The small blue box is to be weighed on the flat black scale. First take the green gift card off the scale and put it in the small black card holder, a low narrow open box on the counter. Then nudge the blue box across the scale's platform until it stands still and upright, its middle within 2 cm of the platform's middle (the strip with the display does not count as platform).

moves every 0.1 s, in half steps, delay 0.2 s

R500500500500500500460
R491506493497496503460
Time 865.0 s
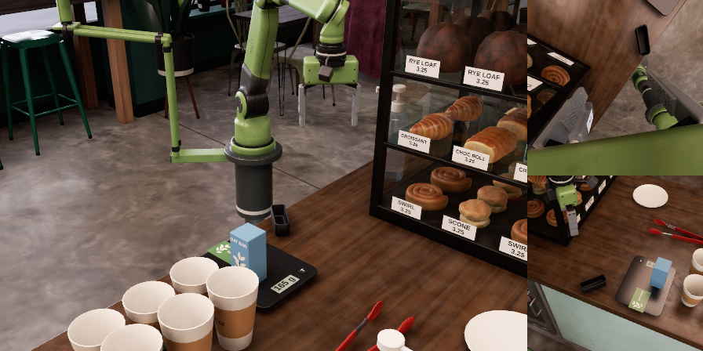C526 R534614543500600500400500497104

R474516481494492507460
R450530465488484512466
R431542451482478519500
R413552439480472524500
R400558429478468529500
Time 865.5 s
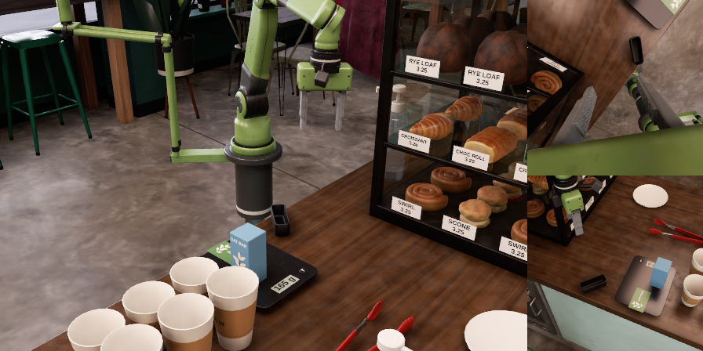C526 R526620537493599492401492488060

R394562425477466532500
R394562425477464534500
R394562424479466537500
R394560424480468539500
R395558423482468540500
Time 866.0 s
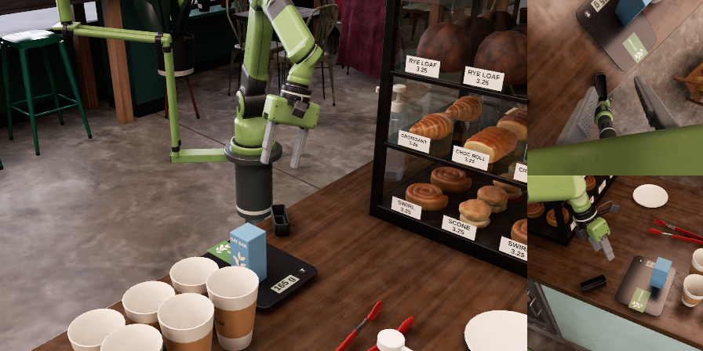C526 R501634520473592470414463465060

R394558424482470540500
R400554429484472539500
R410550436488476538500
R424542445491480534500
R439532454490484528500
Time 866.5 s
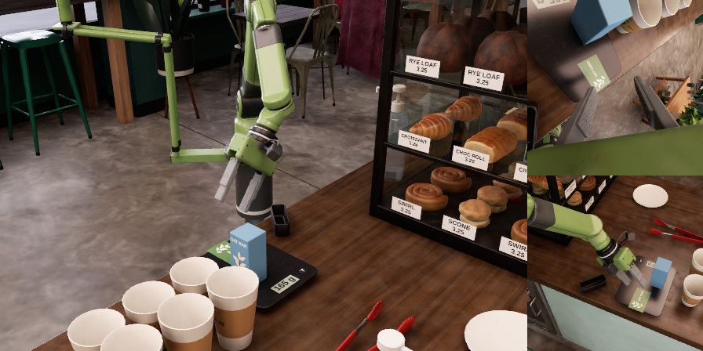C526 R474649501454573450444432453060

R458522468493490518500
R472514479495494513500
R486506488
R493502494
hold
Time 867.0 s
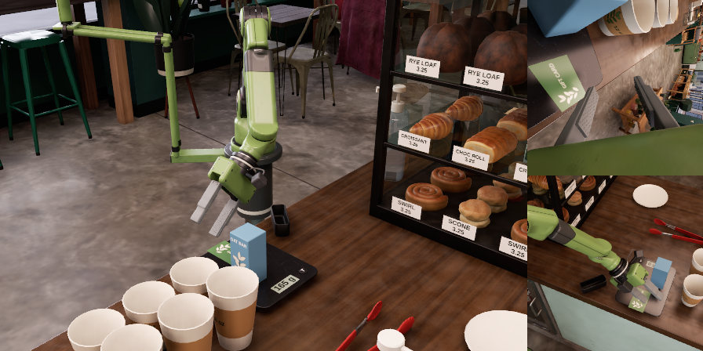C526 R466654495449565443456424452060

hold
hold
R512510502
R525522502500502500500
R538534503
R540536502500502500500
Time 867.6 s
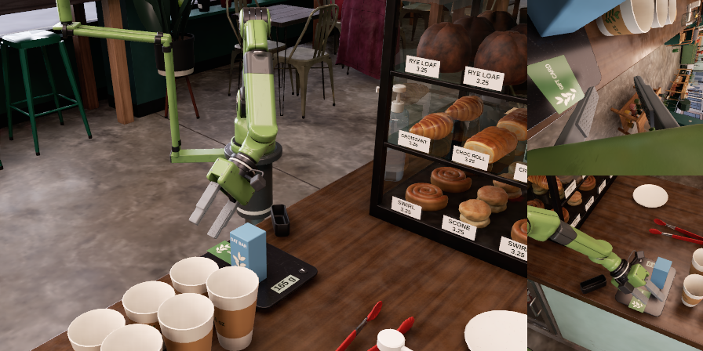C526 R467655495448564444456424453060

R529536503500502500500
R516532502
R505522502
R501514502
R500506500
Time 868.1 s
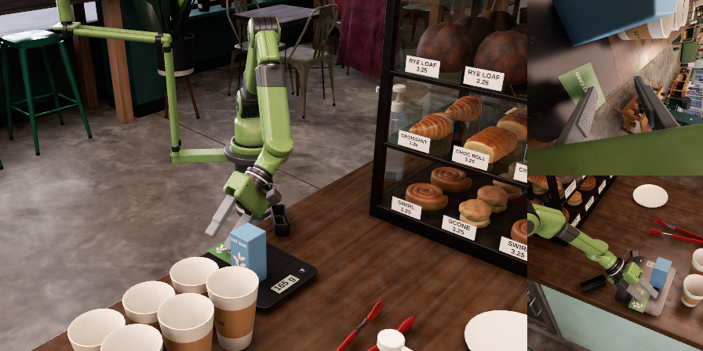C526 R474663496447564444456423453060

hold
hold
R505502511
R508502523
R515502539
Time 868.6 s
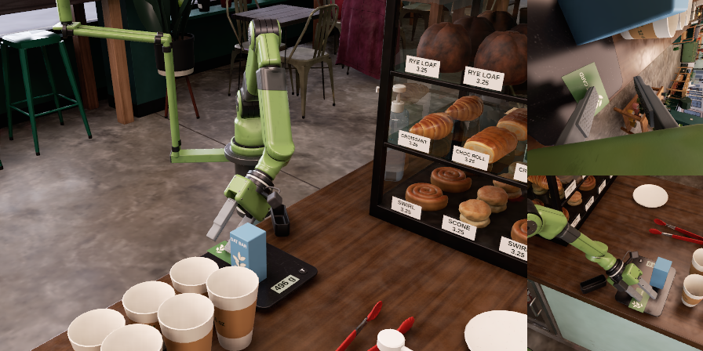C526 R474664496447564444456423453060

R519504550
R522504558
R522504556
R519504549
R513502536
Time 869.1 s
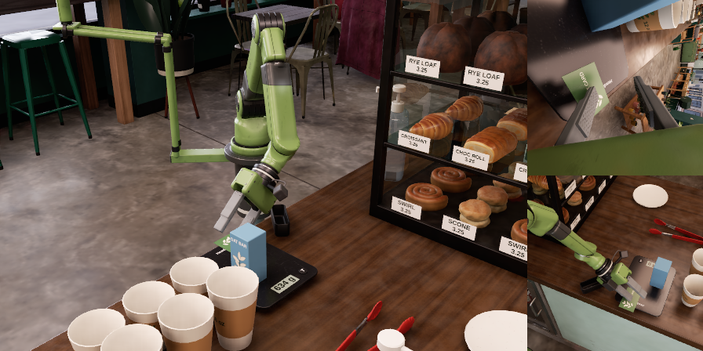C526 R478664506448564444456423454060

R507498521
R504492514
R508492523
R514496542
R516498554
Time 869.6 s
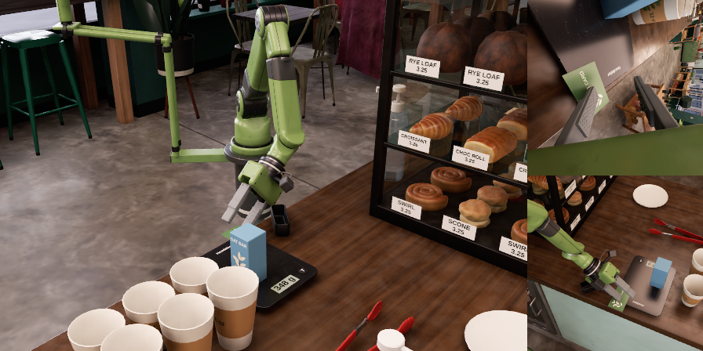C526 R481663513448564444456423453060

R514502553
R507518532
R499534509
R490532491
R484516483
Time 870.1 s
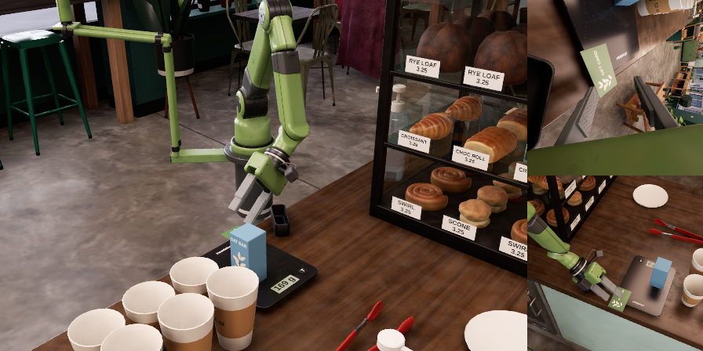C526 R484665523448564444456423453060

R485504485
R491500489
R496500495
hold
hold
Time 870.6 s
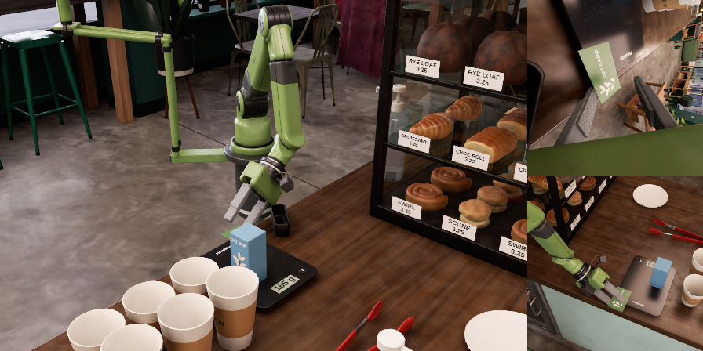C526 R481668520448564444456424453060

hold
R500500500500500500460
R500500500500500500460
R500500500500500500460
R500500500500500500460
